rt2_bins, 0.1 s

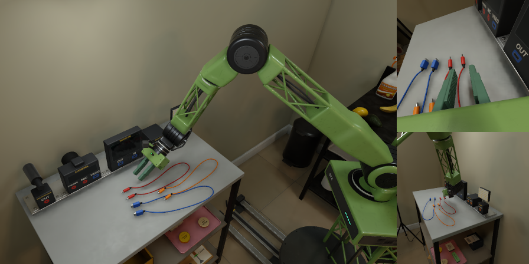R 996 -8 46, 61 56 -56, 67 -74 0, 27. Base. Camera 798 797 1000, -3 -76 -65, -100 -2 7

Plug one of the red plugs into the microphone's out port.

0 129 129 127 128 128 127 189 128 128 128
